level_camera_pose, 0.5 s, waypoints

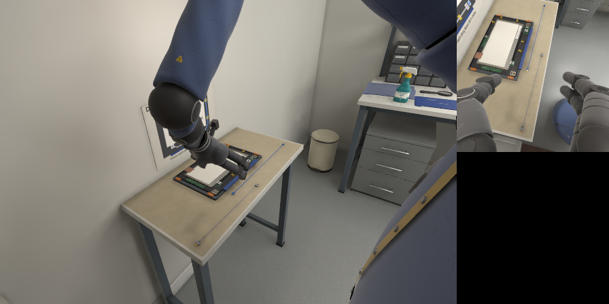R -38 429 612, 25 80 55, 90 2 -44, 118, tips 0 -73 177, 15 68 178, -15 68 178. Base. Camera 1468, -3 52 85, 100 5 0
R491607403525580555590502456118t500500500i500500500m500500500 B500500500

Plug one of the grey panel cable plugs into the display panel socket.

R489611401525590536570508429084t500515500i500477500m500477500
